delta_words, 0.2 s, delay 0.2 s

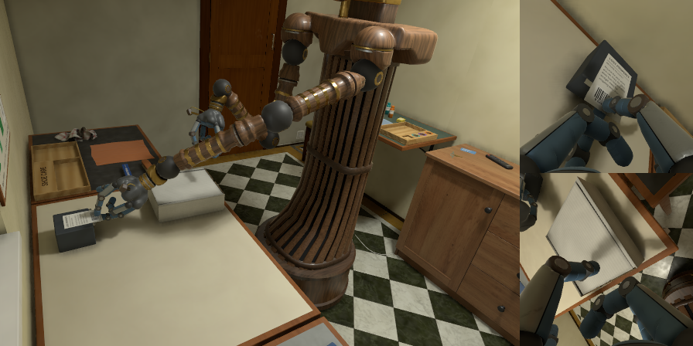R -192 635 1375, -22 84 -49, 80 45 40, 75, tips 0 -28 179, -26 0 114, 0 67 179, -140 0 161. L -485 727 985, -78 54 -33, -46 -84 -27, 0, tips 0 5 175, -26 0 113, 0 -11 179, -139 0 161. Base. Camera 1568, 4 47 88, 100 -9 0

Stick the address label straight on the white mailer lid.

R right 0 open 1t500500499i501500500m500501500r500500500 L left 1 up 5 tipaway 1 tipright 1 open 1t500496499i500500500m498508494r499500499 B500500500
